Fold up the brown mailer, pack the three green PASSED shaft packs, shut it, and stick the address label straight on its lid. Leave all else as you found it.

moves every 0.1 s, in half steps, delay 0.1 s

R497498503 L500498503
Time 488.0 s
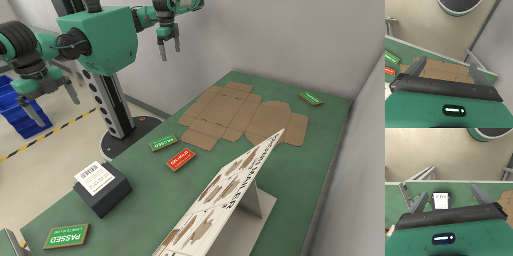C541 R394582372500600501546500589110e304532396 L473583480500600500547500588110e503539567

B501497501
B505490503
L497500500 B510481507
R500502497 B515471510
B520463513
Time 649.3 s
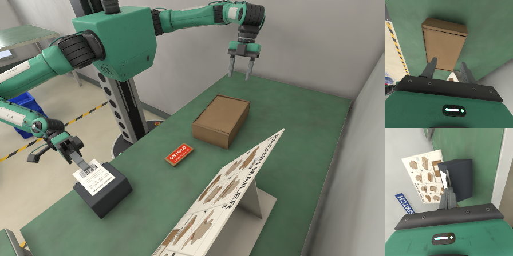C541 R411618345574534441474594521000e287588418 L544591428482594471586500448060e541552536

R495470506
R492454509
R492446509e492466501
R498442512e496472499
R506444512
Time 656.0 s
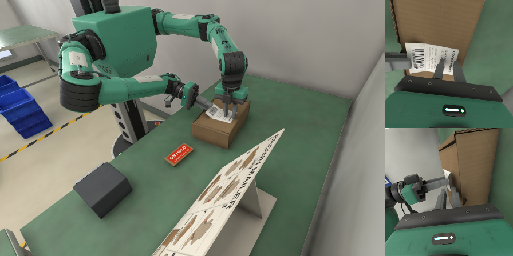C541 R514615415582531452473595515014e418562372 L533619403502600499586498449024e519559496

R472490519 L492514507502502504497
R480490515
R490494510 L489514507502500504497
hold
hold
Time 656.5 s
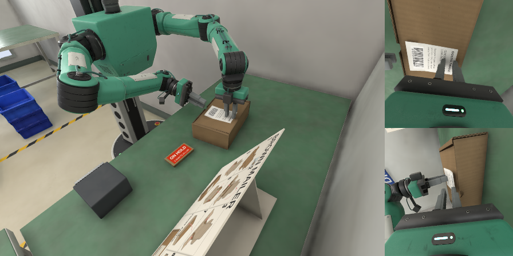C541 R508613419582531452473595515014e417563371 L533619403502600499586498449018e519559496

L489514507502500504497
hold
L489514507503500505497
hold
L489514507502500504497
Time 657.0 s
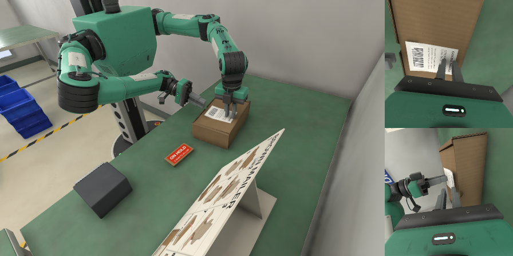C541 R508613419582531452473595515014e417563371 L533619403502600499586498449015e519559496

hold
hold
R499498502 L489514507503500505497
hold
L491514505503500505497
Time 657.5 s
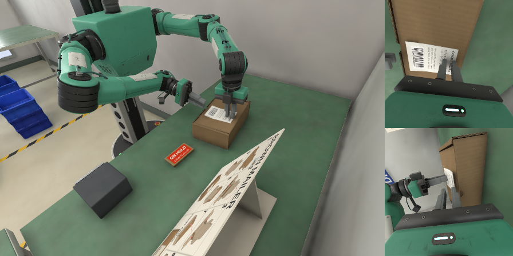C541 R508613419582531452473595515014e417563371 L533619403502600499586497449013e519559496

hold
L489514507502500504497
L489510507
L489494507e494494495
Re503498503 L484476510502502504507
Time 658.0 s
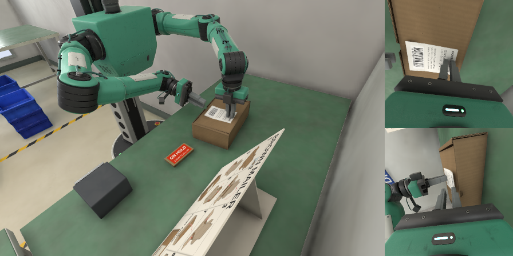C541 R508613419582531452473595515014e417563371 L533619403502600499586498449006e519558496

L472464519
L456468532500500503514
L446486538
L448502535
L467518522500500500500
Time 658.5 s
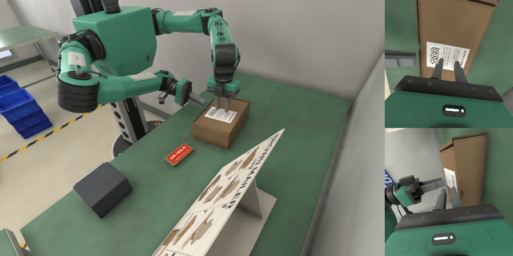C541 R508613419582531452473595515014e417562371 L524614409500600500586500448028e523553502

L487530510
L496532505
L500526503
L500512503
hold
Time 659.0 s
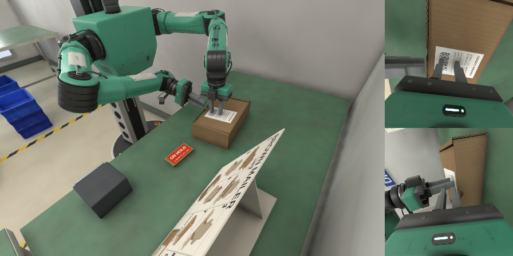C541 R508613419582531452473595515014e417562371 L520619411500600500586499448027e525556504

hold
hold
R499496502502500501507 L500508503
R491490495503500505500 L500496503
R479480485505500509515 L502478504500500503508
R463464473510500516500 L510448513497500503500e507472513
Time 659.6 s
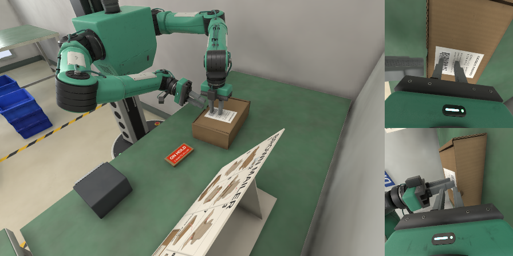C541 R507612418581534453471594517031e414560370 L520619411500600500586500448028e525556505

R449450464514500524514 L517424527492500504518
R443444459516500528500e405430477 L530422542488500506500
R442444458517500529514 L541436554485500509510
R444446457517500529500 L550444559484500510500
R446448462517500527507 L549444558483500512511
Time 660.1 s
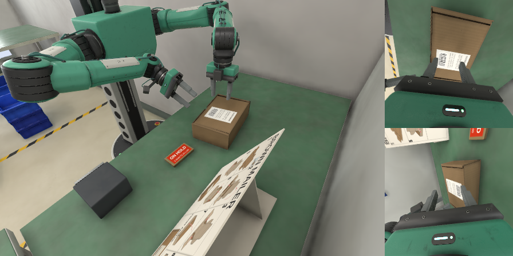C541 R494600408572555458452584527063e394546365 L526603419496600492586499449056e532549517

R457458470514500521500 L546442555484500510500
R470472480509500515500 L544446554485500509503e524496571
R485488490504502508500 L534460543488500508500e517498552
R496496499 L523474529492500507500e509500533
L510488513
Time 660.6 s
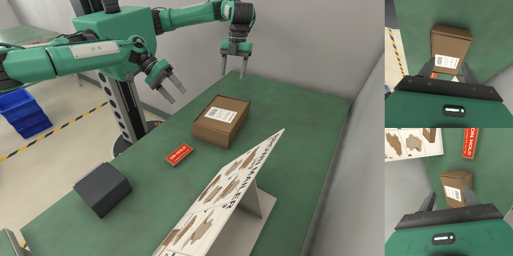C541 R484592401561571464439571536070e377540364 L539589433486596477586500449070e541547539

R499498502500500500500
hold
R499498502
hold
hold
R500500503
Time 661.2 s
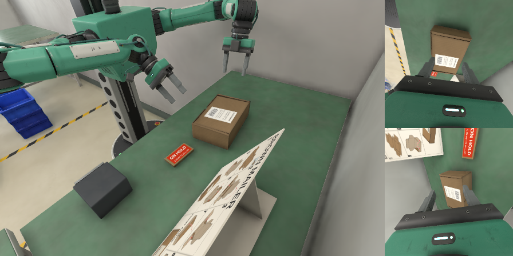C541 R485591400561571465439571536070e377540364 L540588434486596476586500449070e541547539

hold
R500498503
hold
hold
hold
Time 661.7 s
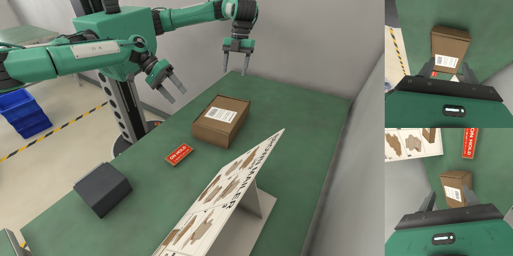C541 R485592401561571464439571536070e378540364 L540588434486596476586500449070e541547539

hold
hold
hold
hold
hold
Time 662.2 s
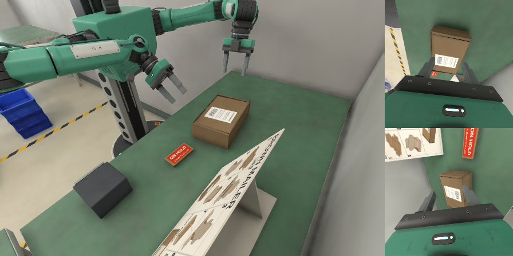C541 R485592401561571464439571536070e378540364 L540588434486596476586500449070e541547539

done
